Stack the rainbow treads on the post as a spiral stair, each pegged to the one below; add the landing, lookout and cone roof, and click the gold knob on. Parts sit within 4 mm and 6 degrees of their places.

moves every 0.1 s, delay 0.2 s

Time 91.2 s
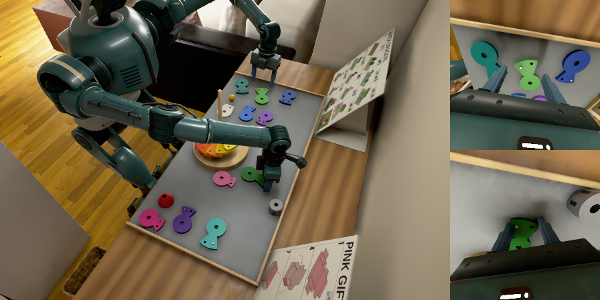C551 R532704380496600500494500400053e461632378 L539693494496600492585500448072e501622560

R496459504
R493446508
R491439511
R489436513
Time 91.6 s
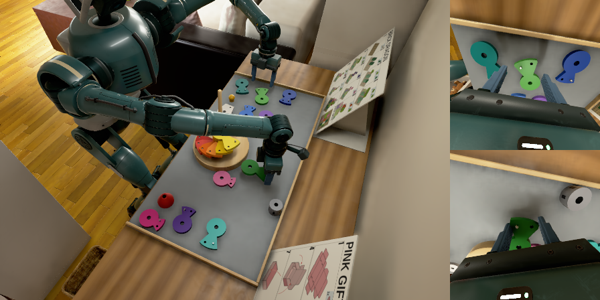C551 R532692381496600500494499400053e460623376 L539693494495600492585500448072e501622560

R488436514
R487436514
R487436515
R485438518
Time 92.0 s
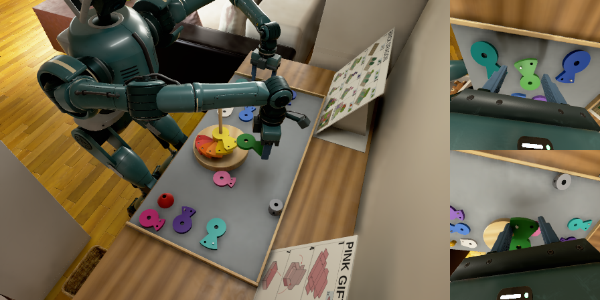C551 R527665386496600500494499400053e455606374 L539693494496600492585500448072e501622560

R483441521
R480451523e487472509
R478463525e486475506
R476480527e486481500
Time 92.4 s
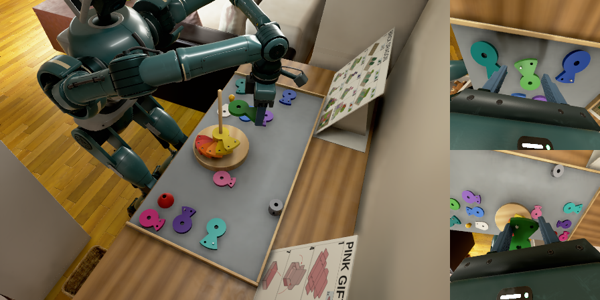C551 R520638394496600500494500400053e450593377 L539693494496600492585500448072e501622560

R476495527e487486496
R483507520
R491513511
R497512504
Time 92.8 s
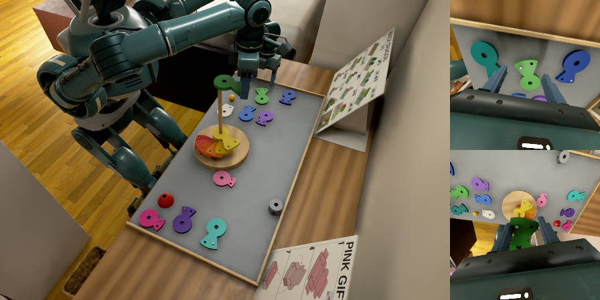C551 R510628406496600500494499400053e443583377 L539693494496600492585500448072e501622560

R500507501
R500503500
hold
hold
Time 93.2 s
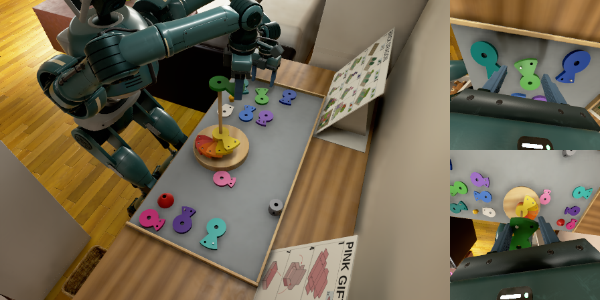C551 R508632409496600500494500400053e443584376 L539693494496600492585500448072e501622560

hold
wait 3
R500495500
R501491498
R501497491
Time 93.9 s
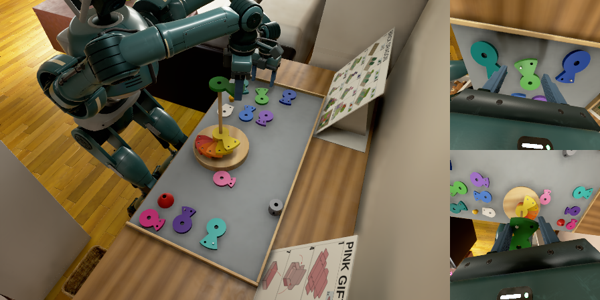C551 R508632409496600500494500400053e443584376 L539693494496600492585500448072e501622560

R502508483500500499500
R503523473500500496500
R505535465500500492500
R505543461500500487500
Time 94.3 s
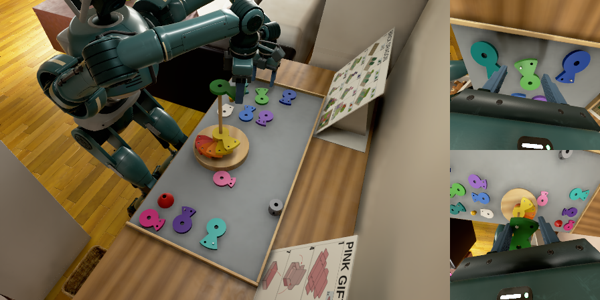C551 R509633403497600500494500400053e442584374 L539693494496600492585500448072e501622560

R504548459499500482500e472513460
R500550459499500479500
R494549461499500478500
R486549465499500479500
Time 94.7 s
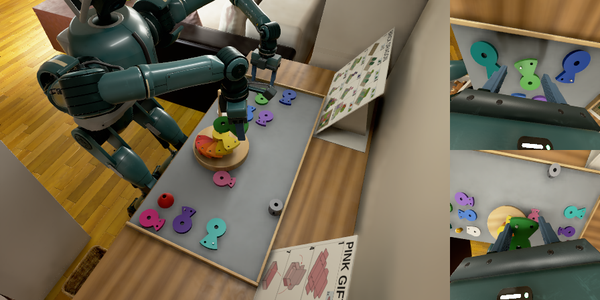C551 R510653386519598499494500400053e433590358 L539693494495600492585500448072e501622560

R479549470499500479500e456534462
R474548473499500480500e452550461
R471547475499500482500e449559467
R473544479499500487500
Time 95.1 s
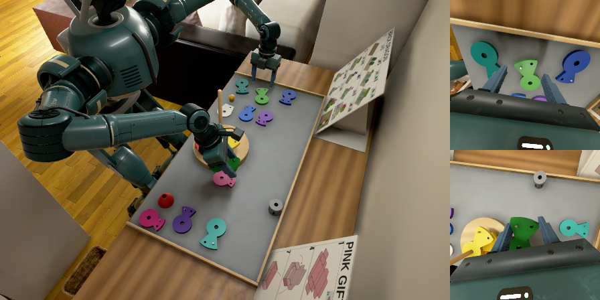C551 R503675371549587497494500400053e415601341 L539693494495600492585500448072e501622560

R477540483499500492500
R486532489
R493524494500500499500e493519498
R497517497e497516499
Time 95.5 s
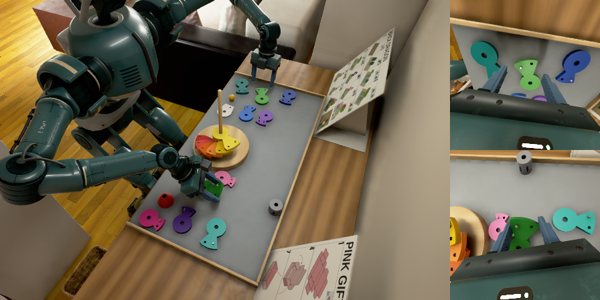C551 R492693363563578497494501400053e396622332 L539693494496600492585500448072e501622560

R499509498e500508500
R500503499
hold
hold
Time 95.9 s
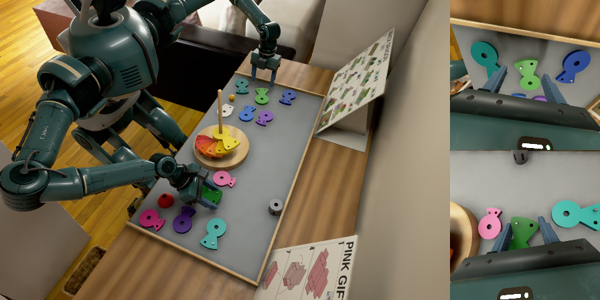C551 R491699362563578497494501400053e394628331 L539693494496600492585500448072e501622560

hold
hold
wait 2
R501504500
R501507500499499500500
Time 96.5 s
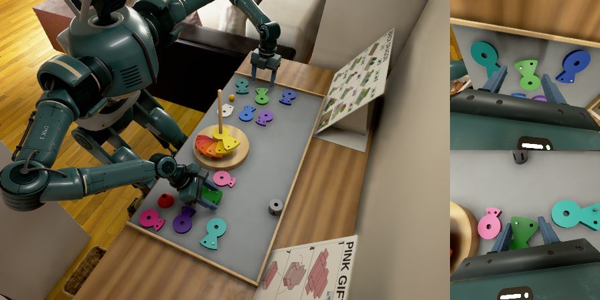C551 R491700362563578497494501400053e394628331 L539693494496600492585500448072e501622560

R501509500
R500509500
R500506500
hold
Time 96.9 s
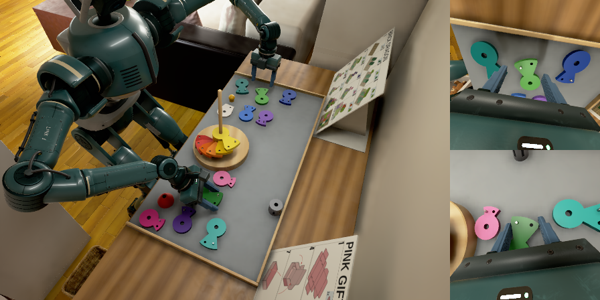C551 R491703362563578497495500400053e396629331 L539693494496600492585500448072e501622560

hold
R500500499499500499525
R500499499
R500496500500501502500
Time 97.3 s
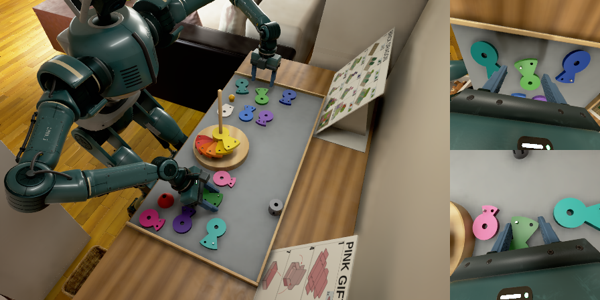C551 R491703362563578497495500400053e396629331 L539693494496600492585500448072e501622560

R499493501500501506500
R498493501500500511500
R497494500501500514500e517480504
R497495500501500516500
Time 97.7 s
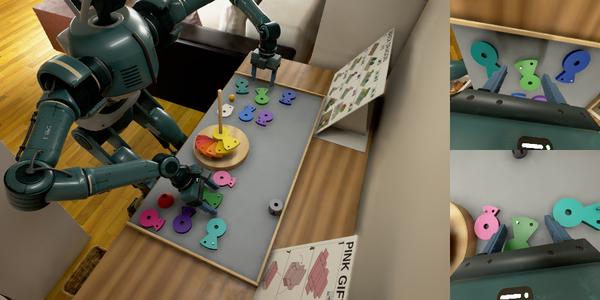C551 R491702362558581496493499400078e397628331 L539693494496600492585500448072e501622560

R497495500501500516500
R497495501501500516500
R498495501501500516500
R498495501501500516500
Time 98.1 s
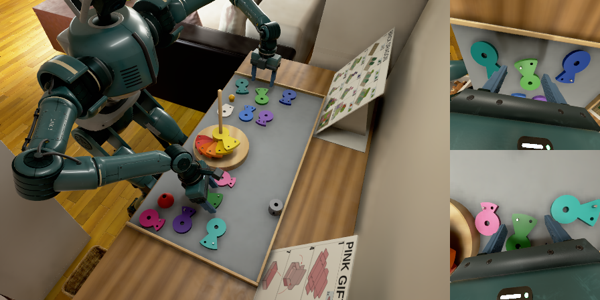C551 R489699362538593497493500400078e404620333 L539693494496600492585500448072e501622560

R499494500501500515500
R499494500501500515500
R500494500500500515500
R502493500500500514500
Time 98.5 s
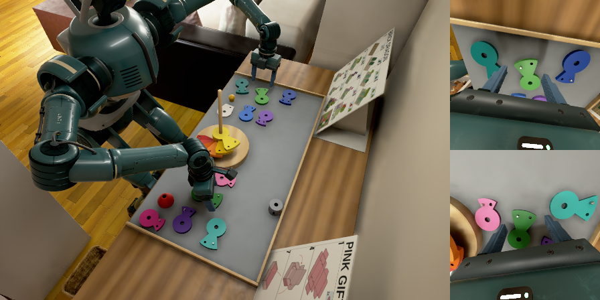C551 R489697362515599499494500400078e413616336 L539693494496600492585500448072e501622560

R504492500501500511500
R504493500
R503496500500500502500
R502498500
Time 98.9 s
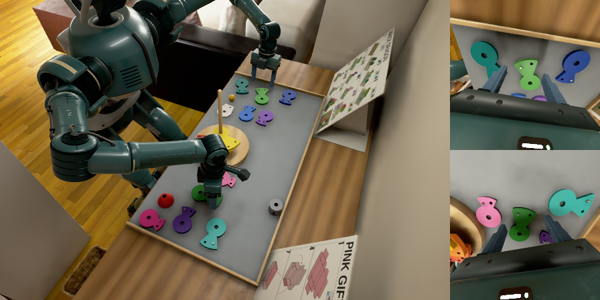C551 R490693362497600500494500400078e423615340 L539693494496600492585500448072e501622560

hold
hold
R501505499500500500494
R502511499
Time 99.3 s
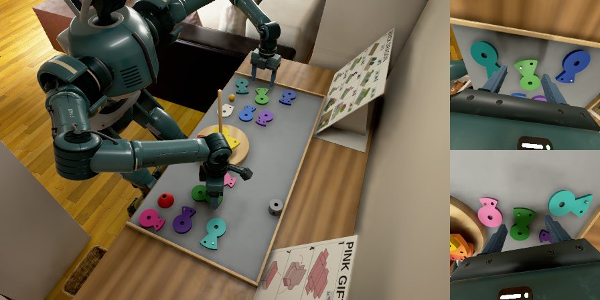C551 R490693362496600500494500400078e424615341 L539693494496600492585500448072e501622560

R502520499499501500500
R502525499e507508502
R501522500e506507502
R500515500
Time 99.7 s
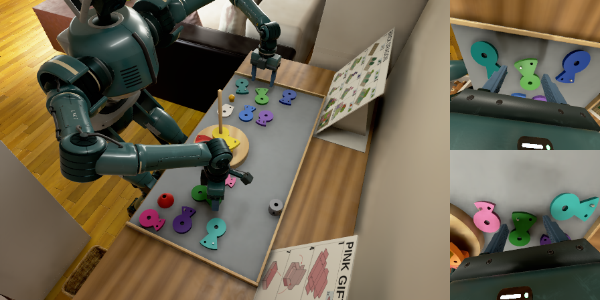C551 R491699362496600499493499400072e425617341 L539693494496600492585500448072e501622560

R500507500
R500502500
hold
hold
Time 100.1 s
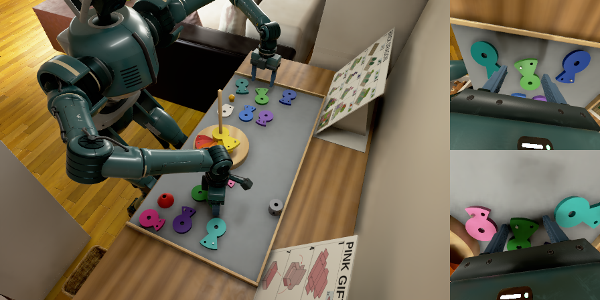C551 R491704362496600499493499400072e427619341 L539693494496600492585500448072e501622560

R500500500500500500460
R500500500500500500460
R500500500500500500460
R500500500500500500460
R500500500500500500490
